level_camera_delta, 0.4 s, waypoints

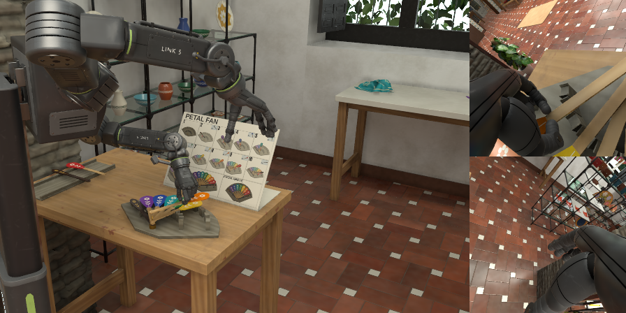R 34 340 1022, 0 100 0, 85 0 53, 81, tips 13 -10 103, 18 89 104, 3 90 105, -11 90 102, -24 88 86. L -157 723 1448, -4 100 -1, -50 -1 87, 4, tips 15 -27 90, 15 -49 92, 5 -38 53, -9 -35 47, -18 -35 43. Base. Camera 1639, 1 36 93, 100 -2 0

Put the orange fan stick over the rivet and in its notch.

R500500500500500500500 L502514500497501504497t501494498i501505498m500500500r501501501l501501501 B500500500
